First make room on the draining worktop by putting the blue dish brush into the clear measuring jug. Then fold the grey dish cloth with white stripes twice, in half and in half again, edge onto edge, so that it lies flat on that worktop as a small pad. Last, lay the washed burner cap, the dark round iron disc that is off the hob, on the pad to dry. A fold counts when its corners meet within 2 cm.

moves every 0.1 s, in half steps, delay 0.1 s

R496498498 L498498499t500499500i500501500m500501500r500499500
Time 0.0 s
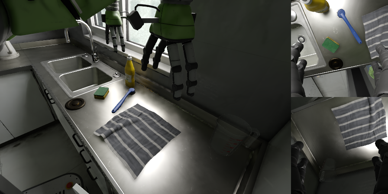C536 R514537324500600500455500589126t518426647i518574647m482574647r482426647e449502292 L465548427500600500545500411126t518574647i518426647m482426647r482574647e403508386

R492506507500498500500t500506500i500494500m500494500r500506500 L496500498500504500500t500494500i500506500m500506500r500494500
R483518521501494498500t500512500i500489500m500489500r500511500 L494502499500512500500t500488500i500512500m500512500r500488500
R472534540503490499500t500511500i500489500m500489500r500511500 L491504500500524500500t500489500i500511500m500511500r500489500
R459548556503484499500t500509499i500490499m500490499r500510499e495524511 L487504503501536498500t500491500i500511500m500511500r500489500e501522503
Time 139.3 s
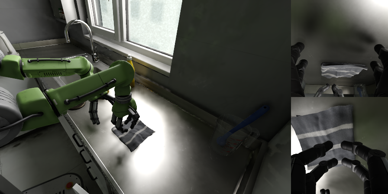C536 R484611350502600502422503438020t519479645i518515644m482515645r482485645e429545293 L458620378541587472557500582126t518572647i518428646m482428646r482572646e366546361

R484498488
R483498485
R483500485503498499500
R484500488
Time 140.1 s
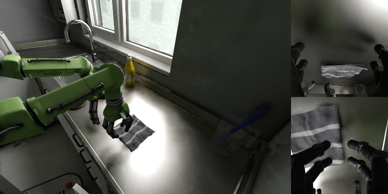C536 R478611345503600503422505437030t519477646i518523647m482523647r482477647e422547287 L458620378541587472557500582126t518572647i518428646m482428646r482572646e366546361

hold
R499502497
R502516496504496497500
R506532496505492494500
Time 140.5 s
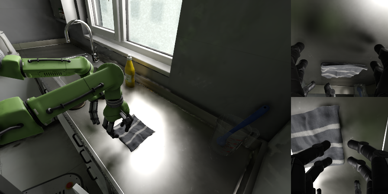C536 R479612345504600503422505437030t519477646i518523647m482523647r482477647e422548287 L458620378541587472557500582126t518572647i518428646m482428646r482572646e366546361

R507542495506490492500
R504546495505492494500
R502540496504496495500
R501528498
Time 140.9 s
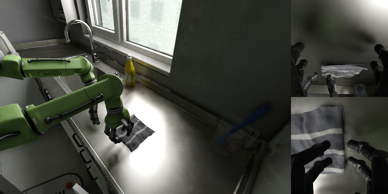C536 R480620344507600507426510433030t519477646i518523647m482523647r482477647e421549286 L458620378541587472557500582126t518572647i518428646m482428646r482572646e366546361

R500514500
hold
R496502498
hold
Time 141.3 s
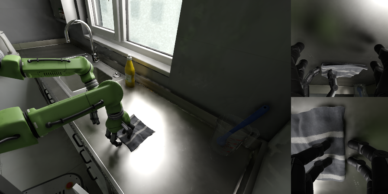C536 R480623344508599508427512433030t519477646i518522646m482523646r482477647e421550286 L458620378541587472557500582126t518572647i518428646m482428646r482572646e366546361

Rt500502500i500498500m500498500r500503500
R496504498t500505500i500495500m500495500r500505500
Rr500505500
Rt500505500i500496500m500496500r500505500
Rt500505500i500496500m500496500r500505500
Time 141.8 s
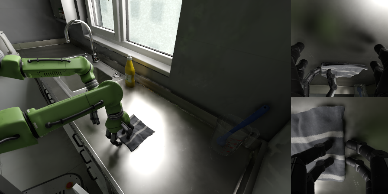C536 R480623344508599508427511433022t519481646i518519646m482519646r482481647e421550286 L458620378541587472557500582126t518572647i518428646m482428646r482572646e366546361

R499502497t500505500i500496500m500496500r500505499
Rt500505501i500496501m500496501r500506500
Rt500505500i500496501m500496501r500505500
Rt500505500i500496500m500496500r500505500
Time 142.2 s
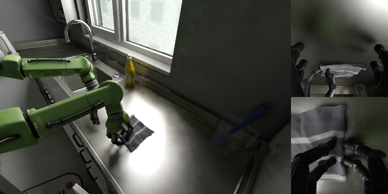C536 R481623344508599508427512433011t519487647i518514646m482514647r482487647e421550286 L458620378541587472557500582126t518572647i518428646m482428646r482572646e366546361

Rt500506500i500495500m500494500r500505500
Rt500506500i500494500m500494500r500506500
Rt500507499m500494500r500506500
Rt500502499i500498499m500493499r500507499
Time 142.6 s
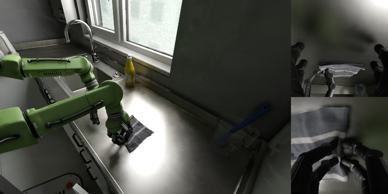C536 R481623344508599508427512433006t518491648i518513648m482511648r482491647e421550286 L458620378541587472557500582126t518572647i518428646m482428646r482572646e366546361

Rm500491498r500508498
Rt500504498i500494497m500493497r500507497
Rt500509496i500487495m500487494r500513494
Rt500513495i500482493m500481491r500519491
Rt500513494i500480491m500479489r500521489
hold
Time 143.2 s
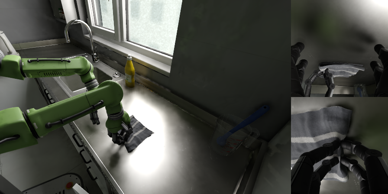C536 R481623345508599509427512433000t518494647i518511647m482509648r482492648e421550285 L458620378541587472557500582126t518572647i518428646m482428646r482572646e366546361

Rm500480490
Rr500520490
R496490498500500500500
R500474500501500498500
R506458505504500497500
R511450510506500496500
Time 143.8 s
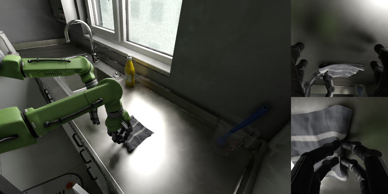C536 R481620345509599509427513433000t518494647i518511647m482509648r482492648e421550285 L458620378541587472557500582126t518572647i518428646m482428646r482572646e366546361

R518450513506500496500
R525450517507498499500
R531452522506498501500
R533456523506500501500
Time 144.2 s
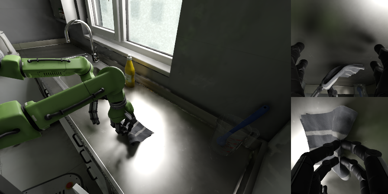C536 R485610348510598514428517433000t518494647i518511647m482509648r482492648e422548286 L458620378541587472557500582126t518572647i518428646m482428646r482572646e366546361

R538458523508500502500
R538458523507498504500
R540458519509498504500
R539460517508498506500
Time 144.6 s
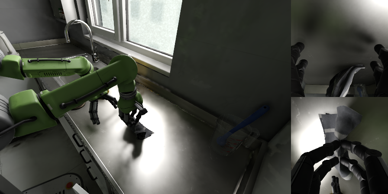C536 R494600354508598520428519434000t518494647i518511647m482509648r482492648e431544291 L458620378541587472557500582126t518572647i518428646m482428646r482572646e366546361

R540464513510498507500
R539464510509498509500
R536468504508498511500
R529472501506498510500
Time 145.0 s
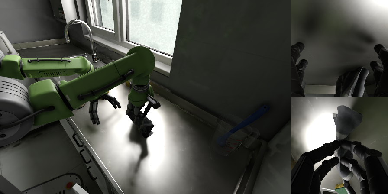C536 R502593357501597526427519434000t518494647i518511647m482509648r482492648e439539295 L458620378541587472557500582126t518572647i518428646m482428646r482572646e366546361

R516482499
hold
hold
hold
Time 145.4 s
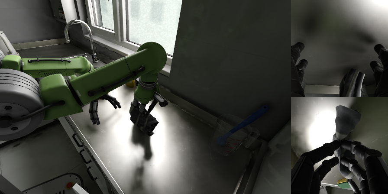C536 R505591357499596527427518434000t518494647i518511647m482509648r482492648e442538296 L458620378541587472557500582126t518572647i518428646m482428646r482572646e366546361

hold
hold
hold
hold
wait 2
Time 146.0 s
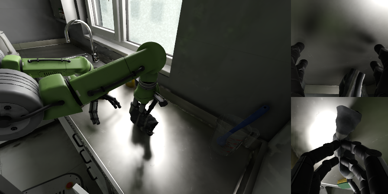C536 R505591357499596527427518434000t518494647i518511647m482509648r482492648e442538295 L458620378541587472557500582126t518572647i518428646m482428646r482572646e366546361

R498492499498500499500
R500484500496500498500
R501480503495500497500
R501480503493502496500
R499482502495502497500
